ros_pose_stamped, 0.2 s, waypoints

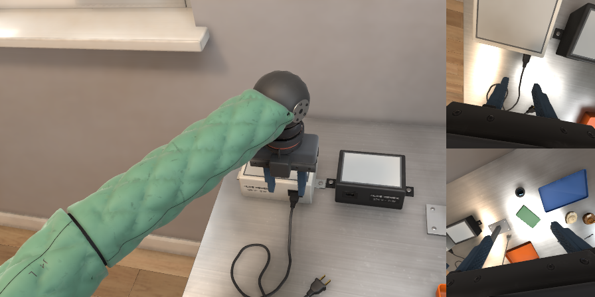R 847 172 1039, 0 0 -100, 0 -100 0, 110. L 666 603 874, 3 1 -100, 15 -99 0, 44. Camera 163 407 1510, 61 38 -69, 40 -90 -14
right_pose: {position: {x: 0.8473, y: 0.1723, z: 1.0387}, orientation: {x: 1.000, y: 0.000, z: -0.001, w: 0.001}}
right_gripper: {position: 0.1100}
left_pose: {position: {x: 0.6665, y: 0.6030, z: 0.8742}, orientation: {x: -0.997, y: -0.076, z: -0.014, w: 0.003}}
left_gripper: {position: 0.0441}

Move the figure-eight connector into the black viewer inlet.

right_pose: {position: {x: 0.8471, y: 0.1724, z: 1.0389}, orientation: {x: 1.000, y: 0.000, z: 0.000, w: 0.001}}
left_pose: {position: {x: 0.6684, y: 0.6020, z: 0.8660}, orientation: {x: -0.997, y: -0.078, z: -0.016, w: 0.002}}
